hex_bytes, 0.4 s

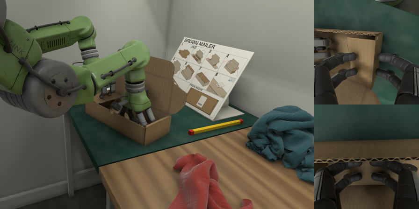R -33 372 671, 9 99 10, -76 0 65, 12, tips 18 -15 126, 18 13 126, -18 17 130, -18 -17 131. L -178 317 792, 31 93 -19, -71 36 61, 38, tips 18 28 131, 18 -27 130, -18 -27 131, -18 27 131. Base. Camera 371, 4 38 93, 100 -9 0

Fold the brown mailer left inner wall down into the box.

800800800800800800D878008008008008008008008008008008008007F783488A6015E3862B568007EC8018008008008008107F2800800800800800800
